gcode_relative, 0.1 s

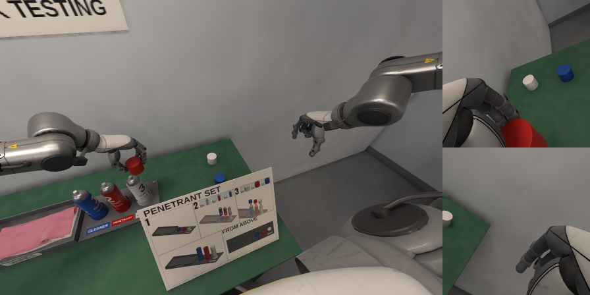R 394 -430 322, 0 0 -100, 99 -12 0, 48, tips 11 7 134, 16 95 136, 7 47 80, -11 43 71. L 589 120 243, 0 0 -100, -45 90 -1, 41, tips 14 -23 134, 25 -81 135, 6 -80 135, -11 -75 132. Base. Head -22 44. Camera 131 -32 686, 67 -27 -70, -37 -93 0

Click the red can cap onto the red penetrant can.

T1 G91 G1 X0.0 Y0.5 Z0.1 A0.0 B0.0 C0.0 S47.6
T2 G91 G1 X1.1 Y23.7 Z-0.1 A-0.1 B0.1 C0.5 S26.3
